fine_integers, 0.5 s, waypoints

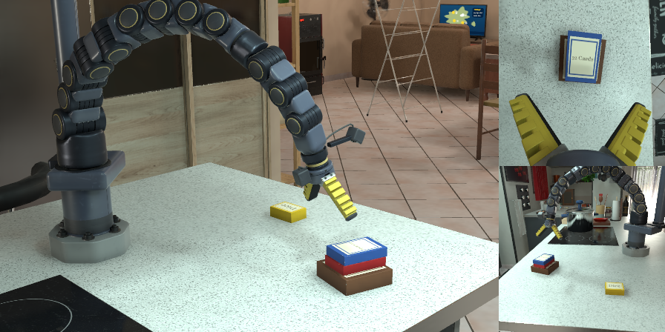R 492 -184 1049, 27 13 -95, 48 -88 1, 88. Camera 422 -1361 1455, -6 96 -27, 100 5 -3
49220,-18389,104881,-29498,-7546,-4593,8817

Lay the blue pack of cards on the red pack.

done
